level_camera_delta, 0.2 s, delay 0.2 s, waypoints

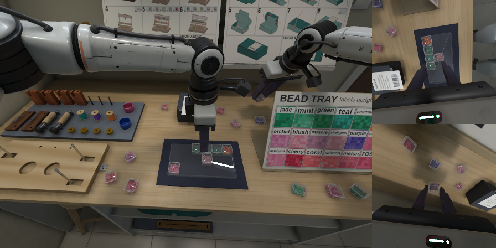R 291 371 511, -8 92 38, -98 1 -21, 38. L 55 390 302, 8 100 1, -4 1 -100, 51. Base. Camera 482, 0 72 69, 100 0 0

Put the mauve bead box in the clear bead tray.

R420470430499454500493 L390450480498501499500 B500500500
